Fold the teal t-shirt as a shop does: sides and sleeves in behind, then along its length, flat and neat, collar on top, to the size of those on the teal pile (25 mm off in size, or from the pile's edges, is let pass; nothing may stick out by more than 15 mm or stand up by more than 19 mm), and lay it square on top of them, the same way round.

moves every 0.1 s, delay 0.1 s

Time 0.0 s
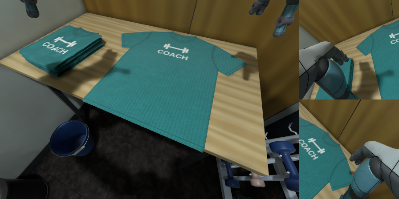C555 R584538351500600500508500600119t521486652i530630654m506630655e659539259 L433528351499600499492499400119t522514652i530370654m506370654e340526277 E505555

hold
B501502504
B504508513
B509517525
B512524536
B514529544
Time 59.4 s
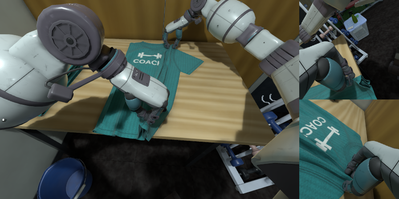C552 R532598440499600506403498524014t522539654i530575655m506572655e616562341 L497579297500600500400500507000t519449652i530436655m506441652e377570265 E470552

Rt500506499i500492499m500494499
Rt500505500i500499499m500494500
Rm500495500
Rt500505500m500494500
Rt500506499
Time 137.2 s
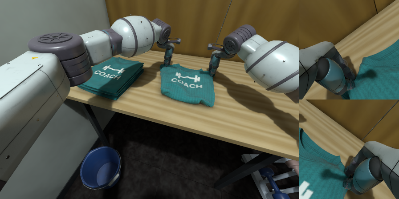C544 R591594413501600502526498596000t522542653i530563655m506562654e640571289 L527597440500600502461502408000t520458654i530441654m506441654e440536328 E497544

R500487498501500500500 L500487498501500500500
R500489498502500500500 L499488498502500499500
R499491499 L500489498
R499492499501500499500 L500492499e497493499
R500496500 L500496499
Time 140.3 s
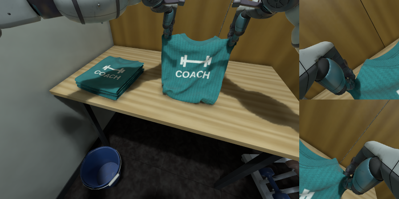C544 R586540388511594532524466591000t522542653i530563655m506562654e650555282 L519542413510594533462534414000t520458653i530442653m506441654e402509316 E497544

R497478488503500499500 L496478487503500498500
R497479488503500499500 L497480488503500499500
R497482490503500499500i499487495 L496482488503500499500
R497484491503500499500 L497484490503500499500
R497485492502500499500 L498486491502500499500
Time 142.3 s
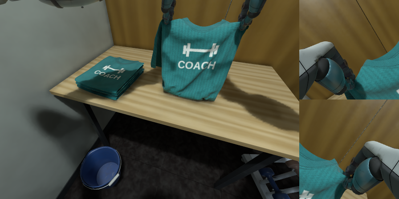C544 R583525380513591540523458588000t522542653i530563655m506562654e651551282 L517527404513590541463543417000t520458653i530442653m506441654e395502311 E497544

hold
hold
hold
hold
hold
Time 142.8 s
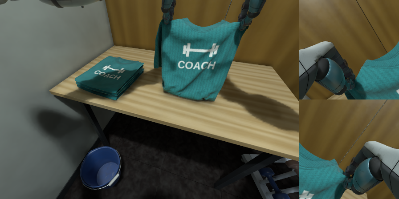C544 R583525380513591540523458588000t522542653i530563655m506562654e651551282 L517527404513590541463543417000t520458653i530442653m506441654e395502311 E497544

hold
hold
hold
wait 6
R500494500501500500500 L500495500501500500500
R501489501502500499500e499494502 L500489500502500499500
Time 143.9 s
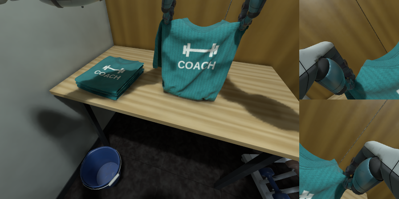C544 R583524380513590541523457587000t522542653i530563655m506562654e650550282 L517526404513590541463543417000t520458653i530442653m506441654e395502311 E497544

R501485501502500499500e499492503 L500484500502500499500
R501482501503500499500e499493503 L500481500503500499500
R501480502504500499500 L500479500503500499500
R501478502504500499500 L500477501504500499500
R502476502505500498500 L501474501504500498500t504479494e500489496
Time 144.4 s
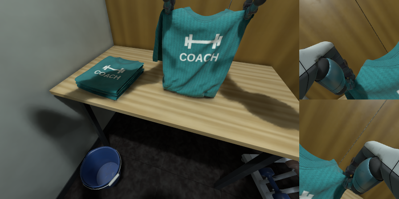C544 R584514381515588546522452585000t522542653i530563655m506562654e649547284 L517515405515588546464548420000t520458653i530442653m506441654e395499310 E497544

R503474503505500498500 L502472501504500498500
R503473502505500499500 L502470501505500498500
R503472503506500498500 L502470502505500498500t504479493
R503470504506500498500 L502468502506500498500e502491497
R503469504506500498500e496489506 L502467502506500498500e503488496
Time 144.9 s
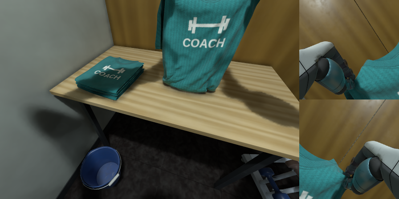C544 R586498383518582554521443580000t522542653i530563655m506562654e647543288 L519499406518582554466556425000t519457654i530442653m506441654e396494309 E497544

R504468503506500498500e497488505 L502466503506500498500e504488497
R504467503506500498500e496487505 L503465503506500498500
R504467504506500498500 L504466502506500498500
R504467505506500498500 L504465503506500498500
R505468505506500498500 L504465504505500498500
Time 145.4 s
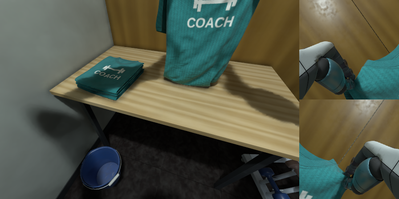C544 R588480386521575562519434573000t522542653i530563655m506562654e645536291 L520480408521576562468565431000t519457654i530442653m506441654e400488308 E497544

R506467505506500498500 L504465504505500498500e509488498
R506467505505500498500 L505466504505500498500e509487497
R506467504505500499500 L506466504506500498500e511489499
R507468505506500499500 L506466505506500498500e512490500
R507470505506500498500 L506468505505500498500e513499505
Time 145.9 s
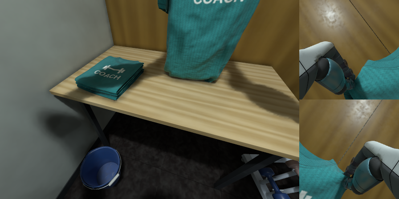C544 R592462389522569569517427567000t522542653i530563655m506562654e641530295 L523461411523569569471572438000t519457654i530442653m506441654e405482307 E497544

R507471505505500498500 L507468505505500498500e515504508
R507472505504500499500 L507471506505500499500e515501506
R506473505504500499500 L507472506505500499500e514495502
R506475504505500498500 L507473504505500498500e513492500
R506476504505500498500 L506475504504500498500
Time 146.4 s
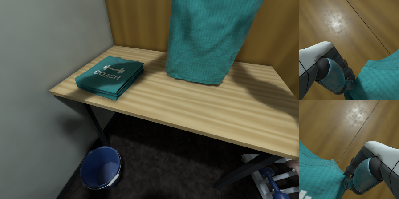C544 R595447392524562574515422561000t522543653i530563655m506562654e638524297 L527444414525562574472578444000t519457654i530442653m506441654e414480309 E497544

R506478504504500499500 L506477504504500499500
R506481504503500499500e498491501 L505479504504500499500
R504483503503500499500e499491500 L505482504503500499500
R504485502503500499500 L504485503503500499500
R503488501 L503487502
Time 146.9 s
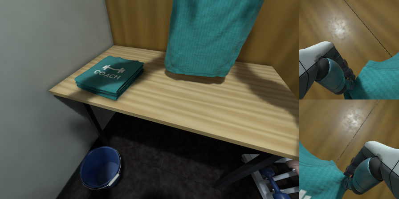C544 R598436394525558578513418556000t522543653i530563655m506562654e636519298 L530433416526558577474581448000t519457654i530442653m506441654e420477309 E497544

R502494501502500500500 L502494501
L501498501501499499500
hold
hold
hold
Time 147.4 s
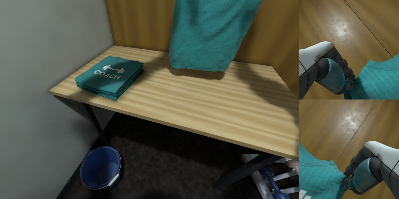C544 R599434394525557578513418555000t522543653i530563655m506562654e636519298 L531432417526557578475582449000t519457654i530442653m506441654e421476309 E497544

hold
R500500500
hold
hold
hold
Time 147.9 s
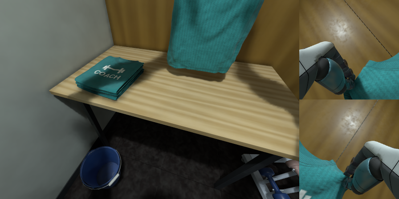C544 R599434394525556579513418555000t522543653i530563655m506562654e636519298 L531432417526557578475582449000t519457654i530442653m506441654e421477309 E497544

hold
hold
hold
hold
hold
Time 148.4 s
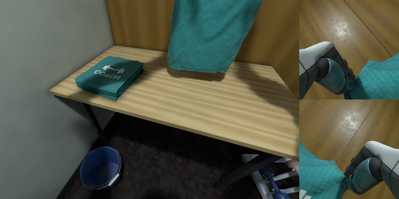C544 R599434394525556579513418555000t522543653i530563655m506562654e636519298 L531432417526557578475582449000t519457654i530442653m506441654e421477309 E497544

hold
hold
hold
hold
hold
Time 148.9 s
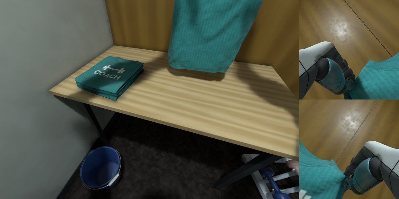C544 R599434394525556579513418555000t522543653i530563655m506562654e636519298 L531432417526557578475582449000t519457654i530442653m506441654e421477309 E497544

hold
hold
hold
hold
hold
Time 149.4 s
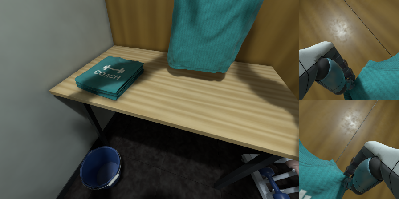C544 R599434394525556579513418555000t522543653i530563655m506562654e636519298 L531432417526557578475582449000t519457654i530442653m506441654e421477309 E497544

hold
hold
hold
hold
hold
hold
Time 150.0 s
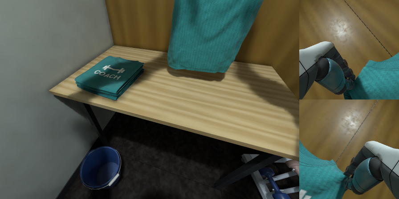C544 R599434394525556579513418555000t522543653i530563655m506562654e636519298 L531432417526557578475582449000t519457654i530442653m506441654e421477309 E497544

hold
hold
hold
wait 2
R497500500499500500500 L497499499 B500499499
R493500500 L493499499 B501499497
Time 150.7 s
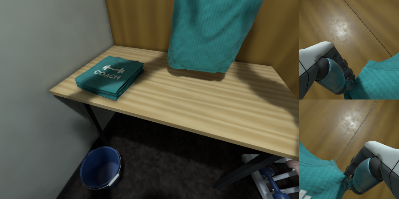C544 R598434394525557578513418556000t522543653i530563655m506562654e636519299 L530431417526557578475582449000t519457654i530442653m506441654e420477309 E497544

R489499501500499500500 L488500498500499501500 B503498495
R485499502501498500500 L483501498e486497495 B504496492
R481500502500498500500 L479500497500498500500 B505494490
R477501501500497500500 L475500495500497500500 B506493488
R472500501500497500500 L471500494500497500500 B507493485
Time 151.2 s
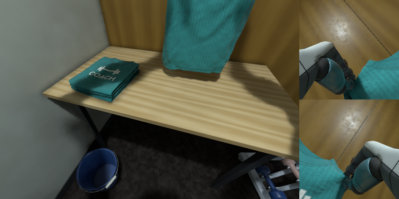C544 R589435395523557579511418556000t522543653i530563655m506562654e632518302 L520432415523556579476582449000t519457654i530442653m506441654e412477307 E497544

R469500502500497500500 L465500494499497500500 B508492483
R464500502500496500500e486494511 L462500493499496500500e472500488 B509491482
R462500501500496500500e485493511 L460500491500496500500e469500486 B510490481
R460499499500496500500e482494513 L459499489500496500500e468503486 B510489479
R458499498500495500500e481495513 L456499488500495500500e468504485 B510489478
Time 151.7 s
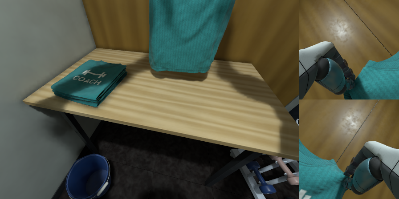C544 R569435396518557580507418556000t522543653i530563655m506562654e624516309 L499432410518556581480582447000t519457654i530442653m506441654e396479301 E497544

R456500498500495500500e480495513 L454500487499495500500e468504483 B510489477
R455500497500495500500e479494513 L453500486499495500500e467505481 B511488477
R455500497500495500500e478494513 L453500485500495501500e468506481 B511488477
R457500496500495500500e477494513 L455500485500495501500e469505479 B511488477
R457500495500495500500e477494512 L456500484499495500500e471505479 B511489477
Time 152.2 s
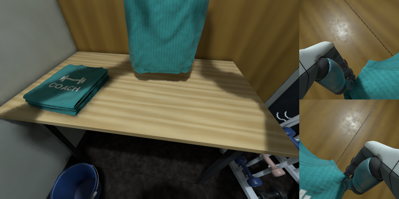C544 R544435394510557582502418557000t522543653i530563655m506562654e612513316 L473432403510556582485582445000t519457654i530442653m506441654e379482291 E497544

R458499494500495500500e477494511 L457499483499496500500e473506480 B511489478
R459499494500496500500e478494510 L458499483500496500500e474507480 B510489479
R462500494500496500500e479494509 L461500484500496500500e476506480 B509490480
R465500493500496500500e481495508 L465500484500496500500e479505481 B509491481
R469500493500496501500e482496507 L468500485499496500500 B508491483
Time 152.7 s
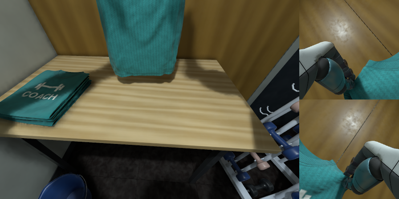C544 R523435391504557582497418557000t522543653i530563655m506562654e600510321 L451432394504556583489582444000t519457654i530442653m506441654e365486280 E497544

R472500494500497500500e484497506 L471500487499497500500 B507492485
R476500495500497500500e486497505 L476499489500497500500 B506494487
R480499495e490496503 L480500490 B506495489
R484499495500498500500e491498503 L484500491500498500500 B505496491
R489500497e494499502 L489500494 B503497494
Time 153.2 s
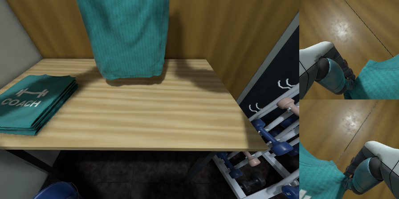C544 R510435388500557582495418557000t522543653i530563655m506562654e593508324 L439432388500557582492582444000t519457654i530442653m506441654e358488273 E497544

R494500499 L494499496 B501498497
hold
R499498498
hold
hold
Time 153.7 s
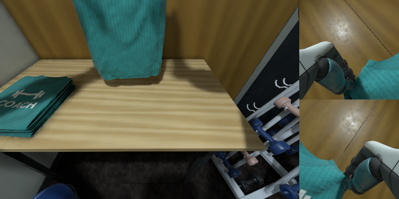C544 R508434388499557582494418557000t522543653i530563655m506562654e592507324 L437431387500557582492582444000t519457654i530442653m506441654e357488272 E497544

hold
hold
hold
hold
hold
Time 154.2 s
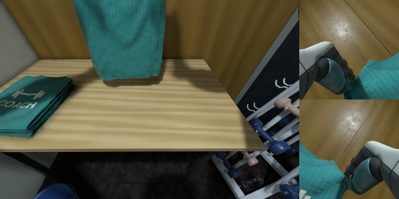C544 R509434388499557582494418557000t522543653i530563655m506562654e592507324 L437431387500557582492582443000t519457654i530442653m506441654e357488272 E497544

hold
R502500504 L502500504
R504500507 L504500507e505504510
R507500511 L506500511e508506515
R508501513501500500500 L507501513501500500500e509507516
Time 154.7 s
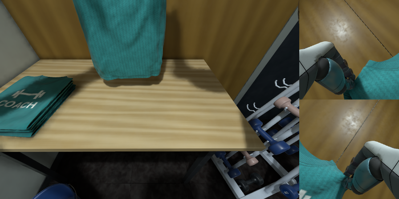C544 R510434390499557582494418557000t522543653i530563655m506562654e593508324 L438432390500557582492582443000t519457654i530442653m506441654e359490276 E497544

R508501514 L508500514e510508518
R508500515 L508500515e512509520
R509500516501500500500 L508500517e513505518
R509502518 L509501518501500500500
R510501519501500500500 L510500520
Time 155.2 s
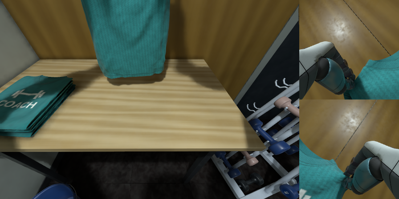C544 R515435399499556583494417556000t522543653i530563655m506562654e594510324 L443432398500556583492583444000t519457654i530442653m506441654e365493285 E497544

R510501521501500500500 L510500521
R510500521 L511501522502500500500
R510501522502500500500 L510501522
R510501523e503504500 L510502523e514496511
R510502525e503502499 L510501524
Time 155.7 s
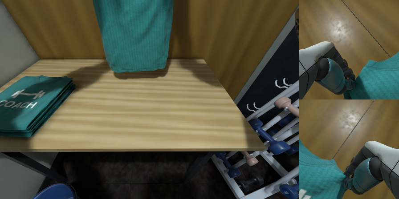C544 R520435411500555584494416555000t522543653i530563655m506562654e595513324 L449432411500555584492583445000t519457654i530442653m506441654e372492292 E497544

R510501524501500500500 L510500524502500501500
R510501525502500500500 L509501525
R509502526 L509502527
R509502526 L509502527
R508502526 L509502526502500500500
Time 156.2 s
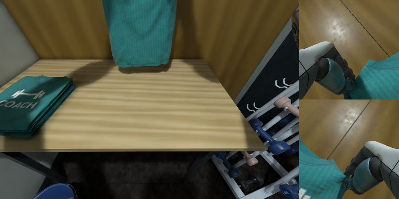C544 R525436425500554584494416554000t522543653i530563655m506562654e594514325 L454433425500554584491584446000t519457654i530442653m506441654e382492299 E497544

R508502525502500500500 L508501526e517499511
R508502525 L507501526
R508502526e495499502 L507501525
R507502526e496497501 L507503526501500500500
R506502525502500500500 L506503526502499500500
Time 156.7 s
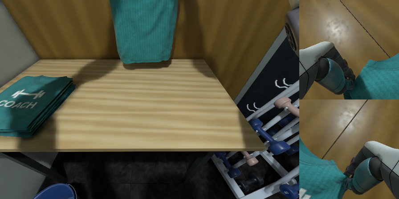C544 R529437440500553585494415553000t522543653i530563655m506562654e591513326 L458434439500553585491585448000t519457654i530442653m506441654e392491306 E497544

R505502524 L506502525
R505504524 L506502524
R505503523 L504503523501500500500e518498508
R504503522 L504503522e518498507
R503502521501500500500 L504502521502500500500e519499508
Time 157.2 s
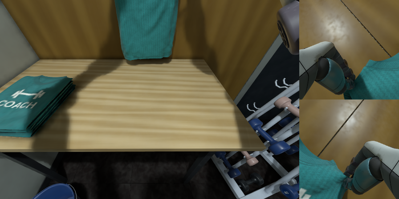C544 R532439453500552586494414551000t522543653i530563655m506562654e586512327 L461436453499552586491585449000t519457654i530442653m506441654e404491311 E497544

R503503520 L503503521
R503502519 L503503519
R502502517502500500500 L503502517
R502502514 L502502515
R502502513 L501502514
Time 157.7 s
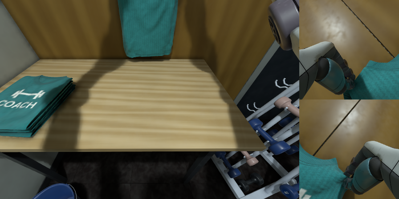C544 R533440463500550586494414550000t522543653i530563655m506562654e580511328 L462437463499551586491586449000t519457654i530442653m506441654e414490314 E497544

R502501511 L501501512501500500500
R501501509 L501501509
R501500505 L500500505
hold
hold
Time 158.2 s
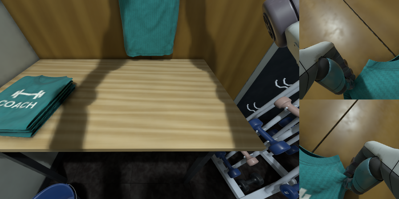C544 R534441467500550587494414550000t522543653i530563655m506562654e578509328 L462438467500550586491586450000t519457654i530442653m506441654e419490316 E497544

hold
hold
hold
hold
R500500500 L500500500
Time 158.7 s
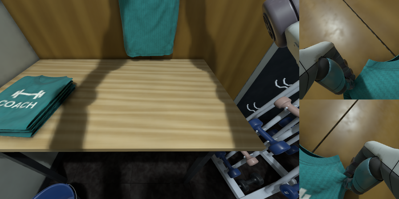C544 R534441467500550587494414550000t522543653i530563655m506562654e578509329 L462438467500550587491586450000t519457654i530442653m506441654e419490316 E497544

hold
hold
hold
hold
hold
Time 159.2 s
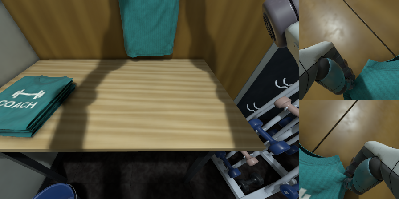C544 R534441467500550587494414550000t522543653i530563655m506562654e578509329 L462438467499550587491586450000t519457654i530442653m506441654e419490316 E497544

hold
hold
hold
hold
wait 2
R500504499 L500504499
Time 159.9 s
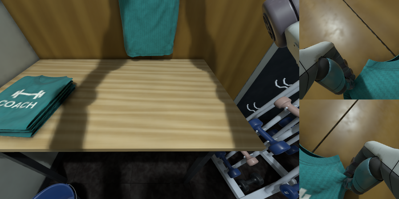C544 R534441467500550587494414550000t522543653i530563655m506562654e578509329 L463438467499550587491586450000t519457654i530442653m506441654e419490316 E497544

R500509497 L500509497
R500513497 L499513497500500499500
R501513496e512511499 L499513496e485507499
R501514494499500500500 L500513493
R500513490 L501513490499500500500
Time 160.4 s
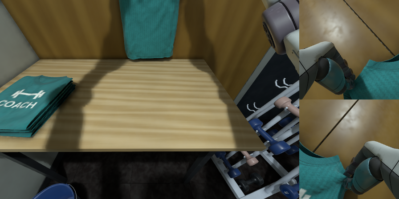C544 R534447466500550587494414550000t522543653i530563655m506562654e583515328 L463444465500550587492586450000t519457654i530442653m506441654e412495315 E497544

R500513488498500500500 L500514488498500500500
R500514486497500500500 L500513486497500500500
R500513483497500500500 L499514483496500500500
R500514482497500500500 L500515481
R500515481497500501500 L500516481497501500500
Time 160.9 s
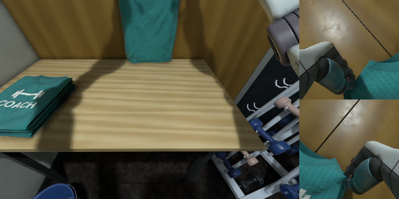C544 R534454458500553585494416553000t522543653i530563655m506562654e590523328 L462451458500553585492584447000t519457654i530442653m506441654e401500313 E497544

R500517481497500500500 L500516481497501500500e479504492
R500518481497500500500 L500517481497500500500e480505492
R501517479497500500500e519511493 L500518480497500500500
R501518479497500500500 L500519479497500500500
R500519479497500500500 L500519478497500501500
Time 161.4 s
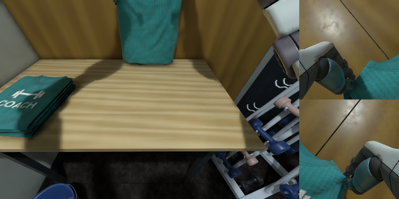C544 R534463448500557582495418557000t522543653i530563655m506562654e597529326 L463460448500556583492582444000t519457654i530442653m506441654e392504310 E497544

R499520478496499500500 L500519478496500501500
R500520478 L499520478496500500500
R500520477497500500500 L501520477496500500500e483507491
R501520477496500500500 L500521477497500500500e483504490
R500520476496500500500e515509492 L500520476497500500500
